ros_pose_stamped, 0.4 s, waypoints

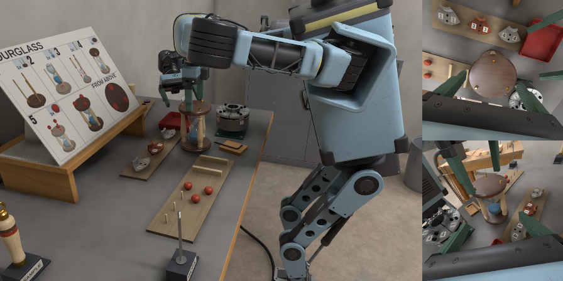R 514 17 131, -51 72 -47, 81 58 0, 110. L 446 117 175, 1 -1 -100, -5 -100 1, 110. Base. Camera 198 1089 559, 17 -87 -47, -98 -20 1
right_pose: {position: {x: 0.5143, y: 0.0172, z: 0.1306}, orientation: {x: -0.394, y: -0.762, z: -0.235, w: 0.457}}
right_gripper: {position: 0.1097}
left_pose: {position: {x: 0.4459, y: 0.1174, z: 0.1746}, orientation: {x: 1.000, y: -0.026, z: 0.003, w: 0.003}}
left_gripper: {position: 0.1100}
base: {forward: 0.0000, left: 0.0000, turn_left: 0.000}

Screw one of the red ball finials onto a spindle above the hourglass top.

right_pose: {position: {x: 0.5142, y: 0.0172, z: 0.1308}, orientation: {x: -0.394, y: -0.763, z: -0.235, w: 0.456}}
left_pose: {position: {x: 0.4386, y: 0.1650, z: 0.2083}, orientation: {x: 1.000, y: -0.023, z: 0.004, w: 0.002}}
left_gripper: {position: 0.0700}
base: {forward: 0.0000, left: -0.0002, turn_left: 0.000}
